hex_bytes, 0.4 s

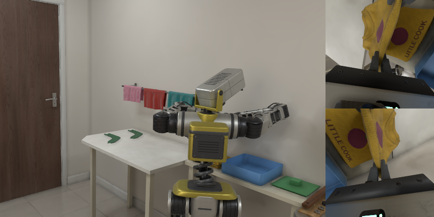R 422 509 1887, -30 87 40, -62 -49 61, 9. L 335 508 1804, -29 87 39, 62 49 -61, 8. Base. Camera 649, 1 16 99, 100 -4 0

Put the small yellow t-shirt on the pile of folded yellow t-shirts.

8077CA7F38107F57F9EE97FD8387EF7EF7F77F7F13800800800
